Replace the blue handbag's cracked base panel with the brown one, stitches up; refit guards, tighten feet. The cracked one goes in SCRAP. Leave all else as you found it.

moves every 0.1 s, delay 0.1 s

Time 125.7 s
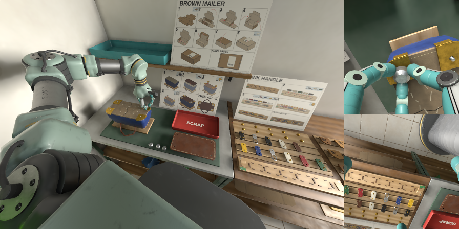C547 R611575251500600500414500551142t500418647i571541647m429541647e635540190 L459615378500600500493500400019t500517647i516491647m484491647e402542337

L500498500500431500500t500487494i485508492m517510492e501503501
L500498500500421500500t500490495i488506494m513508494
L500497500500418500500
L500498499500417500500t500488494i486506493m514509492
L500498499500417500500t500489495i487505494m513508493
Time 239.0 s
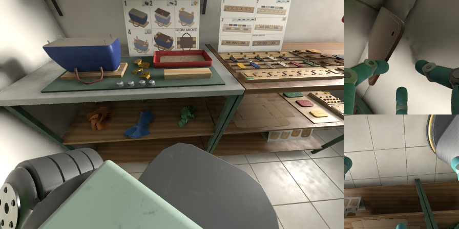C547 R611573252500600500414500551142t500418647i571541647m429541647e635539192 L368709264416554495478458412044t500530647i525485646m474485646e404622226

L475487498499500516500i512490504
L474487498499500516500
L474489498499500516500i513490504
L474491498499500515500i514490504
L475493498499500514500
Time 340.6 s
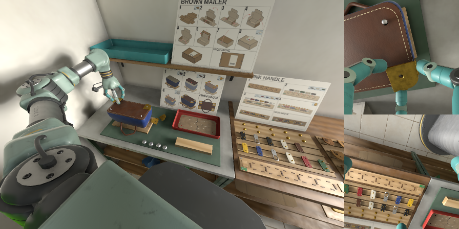C547 R611573251500600500414500551142t500418647i571541647m429541647e635540190 L413614392505599491400505504047t500532646i528484646m473484646e391559329

L500499499
hold
L500500499
L500501499
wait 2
L500499499
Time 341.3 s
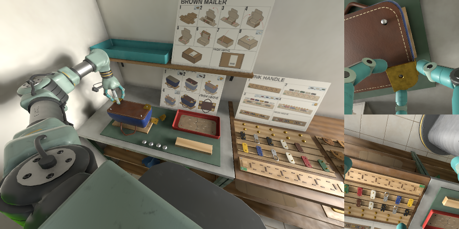C547 R611573251500600500414500551142t500418647i571541647m429541647e635540190 L413615392505599491400505504048t500532646i528484646m472484646e391559329

hold
Li489505496m509505497
hold
hold
Lt500496499i495503499m505502499
Lt500499500i500501500m500499500
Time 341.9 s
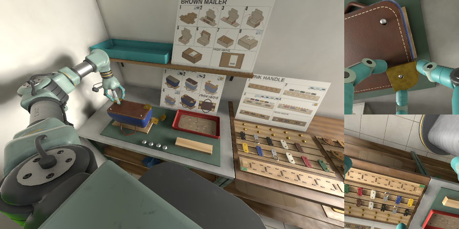C547 R611573251500600500414500551142t500418647i571541647m429541647e635540190 L413615392505599491400505504048t500532646i527484646m472484646e391559329

Lt500502500i502500500m499499500
Lt500503500i502499500m498499500
Lt500504500i503498500m497498500
Lt500505500i504497500m496498500
Li504498500m497498500
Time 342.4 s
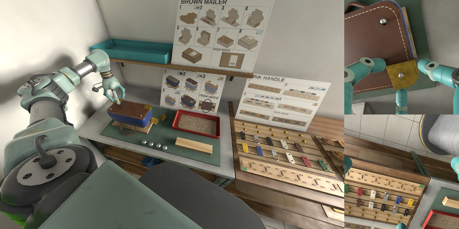C547 R611573251500600500414500551142t500418647i571541647m429541647e635540190 L413615392505599491400505504054t500535646i530483647m470483646e391559329

hold
Lt500501500m499499500
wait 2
L500496499
L501488499
L503476498
L515470497501493501500
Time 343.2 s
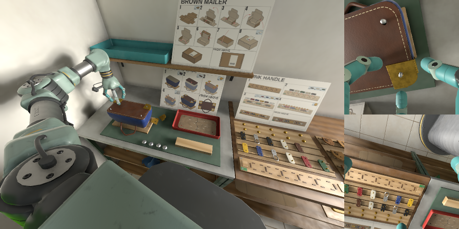C547 R611573251500600500414500551142t500418647i571541647m429541647e635540190 L413614392505599491400505504062t500539646i534481647m467481646e391559329

L535471495501481503500
L557479493501467505500t500492500i493504500m507504500
L574487492501457506500t500488500i490506500m510506500
L583494491501452506500t500488500i489506500m510506500
L586497490502449506500t500488500i489506500m510506500
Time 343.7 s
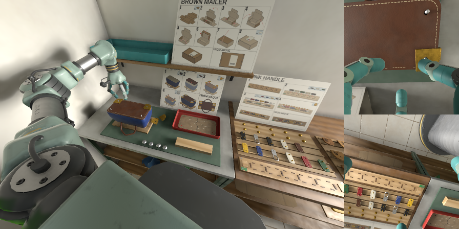C547 R611573251500600500414500551142t500418647i571541647m429541647e635539190 L427605390503600493403501477049t500532646i529484647m471484647e394556332

L587498489503448505500t500499500i498501500m502501500
L587498489503448505500t500496499i494504498m506504498
L587500489504448504500t500496500i496502500m504502500
L587503490504448504500t500496500
L576517491505448504500t500499501i500500501m500500501
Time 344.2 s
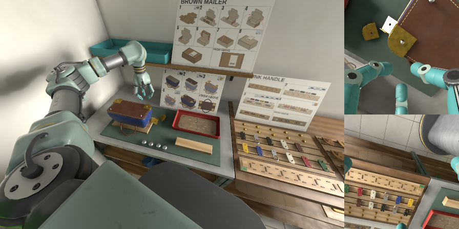C547 R611573251500600500414500551142t500418647i571541647m429541647e635539190 L461605387498600497440497420027t500522646i519489646m481489646e409554342

L557539493505448503500t500497499i495503498m504502498
L535560495505450503500t500501500i499500500m501500500
L516573497505453502500t500497498i495503498m504502498
L505572498505463501500t500494498i493504497m507504497
L500563499t500493497i492505496m508505496
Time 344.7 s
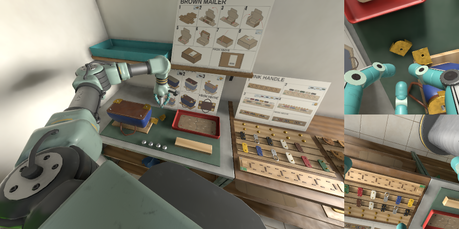C547 R610573251500600500414500551142t500418647i571541647m429541647e634539190 L483621384494600501504501400021t500520646i515491646m484490646e425557349

L499545499
L499526499501497499500t500505502i506496503m494497503
Lt500506503i508495504
Lt500505503
L499499499500500500500
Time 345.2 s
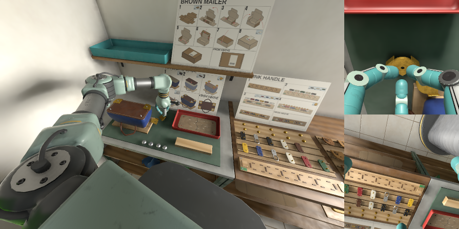C547 R611573251500600500414500551142t500418647i571541647m429541647e634539190 L483639384493600502524504403017t500518645i513492645m486492645e427566348

hold
hold
L498504499
L497509499
L496513499
L497512499
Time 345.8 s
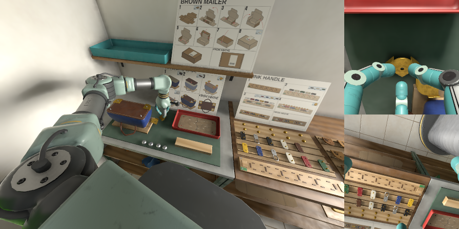C547 R611573251500600500414500551142t500418647i571541647m429541647e634540190 L483640384493600502524504403022t500519647i516490646m483491646e427566348

L498509499
L499505499
L499502500
L499501500
hold
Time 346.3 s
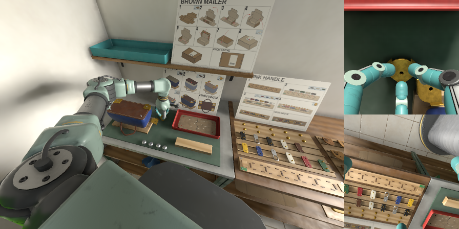C547 R611573251500600500414500551142t500418647i571541647m429541647e634539190 L482644384493600502524504403022t500519647i516490646m483491646e427568348

hold
L499499499
hold
L499497499
L499496499t500505500i504498500m496498500
L500494499t500514499i511494500m489493500
L499493499500501499500t500519500i517491500m484490500
L498492500499501496500t500514500i514492500
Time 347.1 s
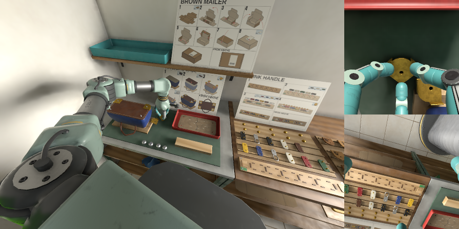C547 R611573251500600500414500551142t500418647i571541647m429541647e634540190 L482643384493600502524504403031t500525647i520488646m480488646e427568348

L495492501498500493500
L495493501498500493500
hold
hold
hold
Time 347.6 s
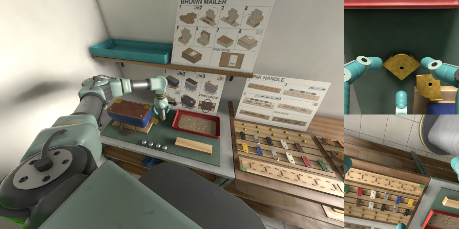C547 R611573251500600500414500551142t500418647i571541647m429541647e634539190 L481641385500600500524500403061t500539647i534481647m467480646e423568347

hold
L501505499
L501511498
L501515498
L500514499
L500510499
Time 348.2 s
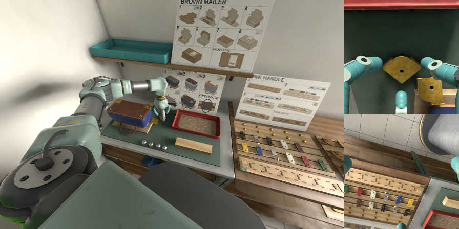C547 R611573251500600500414500551142t500418647i571541647m429541647e634539190 L482644385500600500523500403061t500539647i534481647m467480646e424569347

hold
L500502499
hold
hold
hold
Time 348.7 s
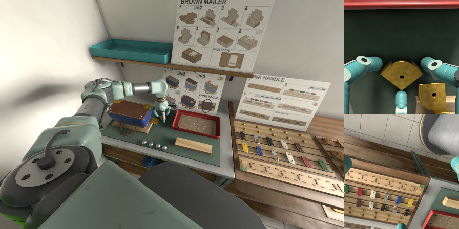C547 R611573251500600500414500551142t500418647i571541647m429541647e634539190 L482647385500600500523500403061t500539647i534481647m467480646e424570347

Lt500495500i496502500m504503500
hold
Lt500495500i496502500
Lt500495500i496502500m504502500
Lt500495500i496502500m504502500
Lt500501500i496502500m501500500
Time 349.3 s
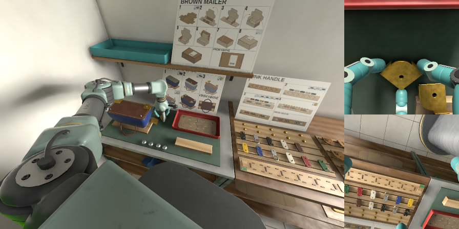C547 R611573251500600500414500551142t500418647i571541647m429541647e634539190 L482647384500600500523500403050t500532647i529483647m471483646e424571347

Lt500498499i497502499m502502499
Lt500494498i493504498m507505498
Lt500491498i491505497m510506497
Lt500492498
Li491505497
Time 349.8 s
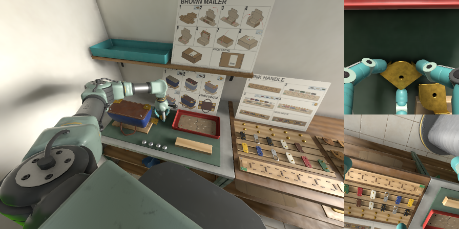C547 R611573251500600500414500551142t500418647i571541647m429541647e634539190 L482647384500600500523500403048t500531646i528484646m472484646e424571347

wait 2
L499491499
L499482499
L499469499
L499459499500501500500
L500449499500506500500
L500443499500512500500
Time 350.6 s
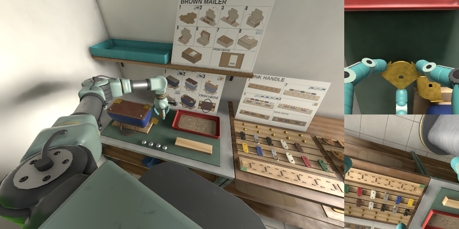C547 R611573251500600500414500551142t500418647i571541647m429541647e634539190 L482640384500600500523500403047t500531646i528484646m472484646e423567347

L500441499501523499500
L498441499501532499500
L493443498501538498500
L486446497501541499500
L474455494502542499500
